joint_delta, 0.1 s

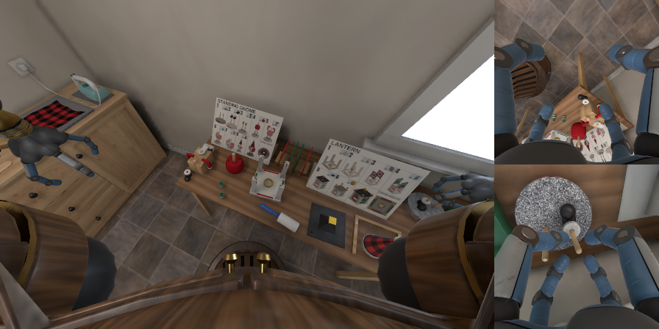R joints 97 71 -86 57 85 -81 -56, 401 -921 133, 16 15 -98, 96 22 19, 42, tips 0 -29 178, 31 0 179, -1 32 179, -30 0 179. L joints 102 86 -85 114 88 -95 -106, 440 647 343, 0 0 -100, 45 89 0, 130, tips 0 75 179, 74 0 179, 0 -74 179, -75 0 179. Torso joints 401. Base. Head 0 57. Camera 103 -1 868, 54 0 -84, 0 -100 0

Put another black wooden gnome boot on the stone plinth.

R513537517539522457526502t500499501i500500500m501500500r499500500 L499500500500500500500501t500500499i500500500m500500500r499500500
